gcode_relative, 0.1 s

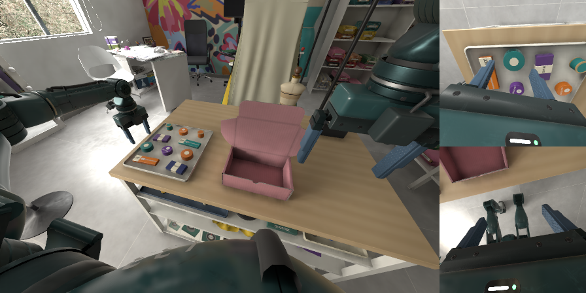R 327 -130 293, 0 0 -100, 0 -100 0, 110. L 502 496 83, 0 -1 -100, 96 -27 0, 70. Base. Head 16 42. Camera 109 23 482, 71 20 -67, 27 -96 0

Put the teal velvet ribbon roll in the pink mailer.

T2 G91 G1 X0.4 Y-1.5 Z-12.0
